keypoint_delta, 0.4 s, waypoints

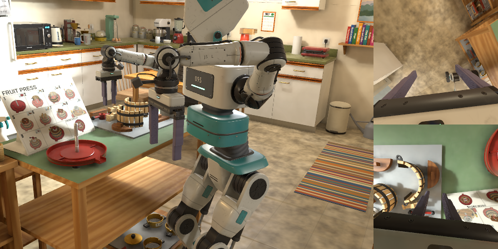R -382 479 1829, 0 100 0, -69 0 -73, 42. L -48 386 983, 0 100 0, -53 0 85, 128. Base. Camera 630, 1 30 95, 100 -4 0

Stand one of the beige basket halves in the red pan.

R561527528492500507510500493 L500500500 B500500500
